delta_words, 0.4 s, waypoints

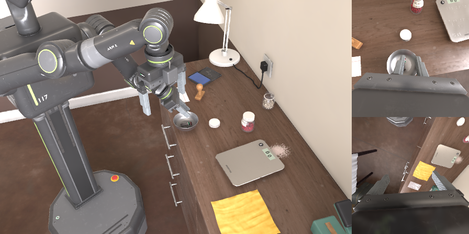R -69 561 697, 0 100 0, 74 0 67, 110. L -20 933 1069, 59 80 0, 1 -1 -100, 27. Camera 1038, -5 67 74, 100 7 0

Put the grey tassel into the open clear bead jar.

R left 2 tipaway 0 L left 46 down 24 away 12 ccw 8 tipright 2
